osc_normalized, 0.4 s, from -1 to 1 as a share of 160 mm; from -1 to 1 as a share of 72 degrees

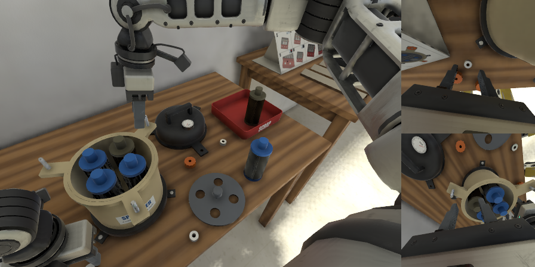R 475 -81 230, 4 19 -98, -98 19 0, 48. L 305 122 59, 0 1 -100, -18 -98 -1, 48. Base. Camera 111 -39 508, 62 -34 -70, -48 -88 0

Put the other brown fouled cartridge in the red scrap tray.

[-0.043, 0.296, -0.171, 0.000, 0.000, 0.000, 0.13, 0.000, 0.000, 0.000, 0.000, 0.000, 0.000, 0.13, 0.000, 0.000, 0.000]
